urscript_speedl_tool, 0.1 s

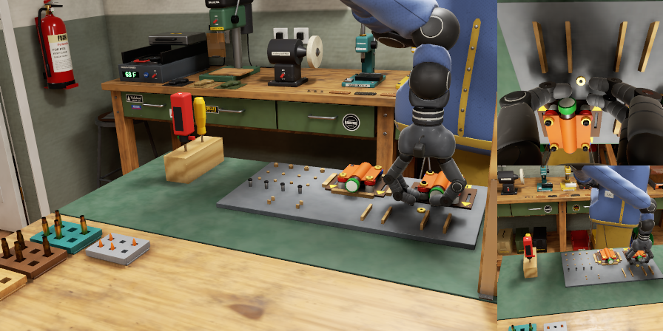R 343 486 1058, 0 100 0, -85 0 52, 24, tips 0 -24 159, 15 23 160, -15 22 160. Camera 515, -2 34 94, 100 6 0

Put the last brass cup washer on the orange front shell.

speedl(in_tool([0.000, 0.000, 0.037, 0.00, 0.00, 0.00]), a=5)
rq_move(214)
set_thumb([0.000, 0.000, 0.000])
set_index([0.000, 0.000, 0.000])
set_middle([0.000, 0.000, 0.000])
